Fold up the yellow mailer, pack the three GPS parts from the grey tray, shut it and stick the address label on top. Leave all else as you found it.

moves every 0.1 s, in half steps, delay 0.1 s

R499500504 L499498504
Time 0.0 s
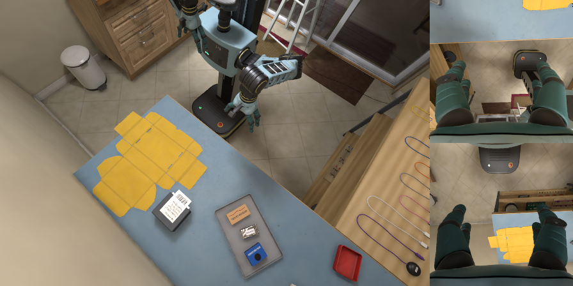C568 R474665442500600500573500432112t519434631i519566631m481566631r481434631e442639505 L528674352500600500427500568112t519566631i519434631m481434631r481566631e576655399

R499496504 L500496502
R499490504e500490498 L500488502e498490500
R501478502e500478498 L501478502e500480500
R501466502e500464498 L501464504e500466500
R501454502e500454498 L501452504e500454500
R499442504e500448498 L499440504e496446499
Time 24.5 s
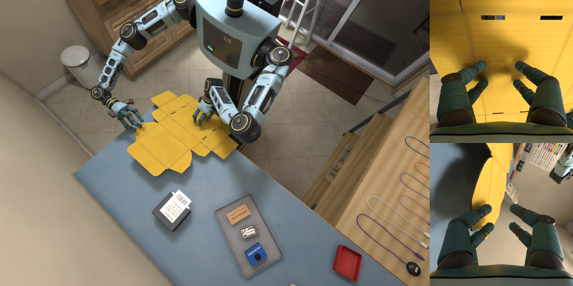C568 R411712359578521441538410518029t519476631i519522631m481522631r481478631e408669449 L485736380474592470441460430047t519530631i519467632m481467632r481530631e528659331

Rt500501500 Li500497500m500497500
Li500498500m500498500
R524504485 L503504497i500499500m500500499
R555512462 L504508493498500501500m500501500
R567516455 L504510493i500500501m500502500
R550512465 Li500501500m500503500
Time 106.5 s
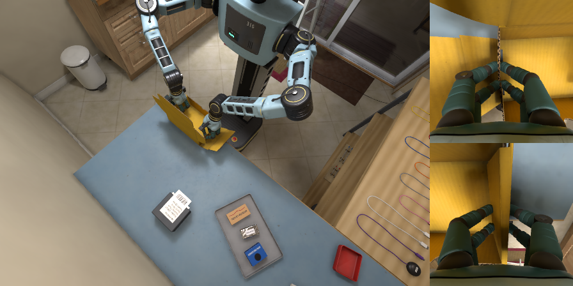C568 R456733397503600497424504565018t519481629i519515629m481515629r481481630e428644462 L495730357480597483428498570000t518502630i519490630m481493629r481505629e567638345

R499512504497500495500i500482493m500482493r500522492
Rt500513495i500481492m500481492r500523491
R500510502499500498500t500514495i500480491m500480491r500524490
Rt500515495i500479491m500480491r500525489
Rt500515494i500478490m500479490r500526488
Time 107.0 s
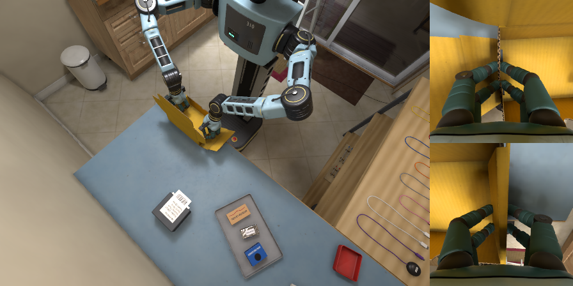C568 R456733397505600496425507565016t519482629i519514628m481514628r481482630e427645463 L495730357480597483428498570000t518502630i519490630m481493629r481505629e567638345

Rt500514494i500478489m500478489r500525488
Ri500478488m500478489
Rt500512496i500477488m500478489r500522489
Rt500513495i500477487m500477488r500524488
Rt500507498i500488495m500488495r500513495
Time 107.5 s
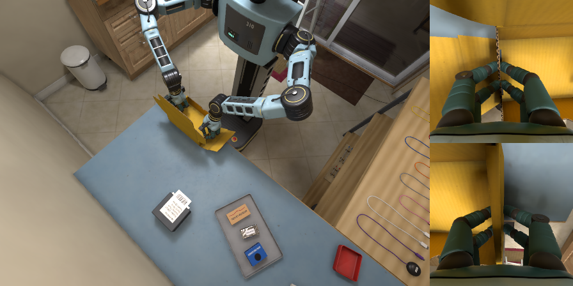C568 R455734397505600496425506566003t519489627i519508627m481509627r481489628e427645463 L495730357480597483428498570000t518502630i519490630m481493629r481505629e568638345

Rt500500499i500501500m500500499r500500499
Rt500498500i500502500m500502500r500498500
Rt500496500i500503500m500503500r500497500
Rt500497500
R502502500r500498500
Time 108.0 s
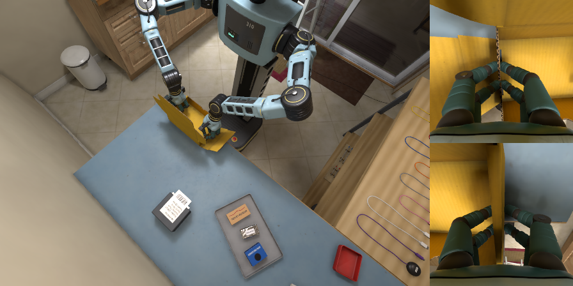C568 R456734397505600496425507565010t519486628i519512628m481512627r481487628e427645463 L495730357480597483428498570000t518502630i519490630m481493629r481505629e568638345

Rt500500499
Rm500500499
R501492502i500500499 Lt501478486r500463467
R501476502501500502500
R502454500503500505500
R502432500505500505500
R500420502506500508500
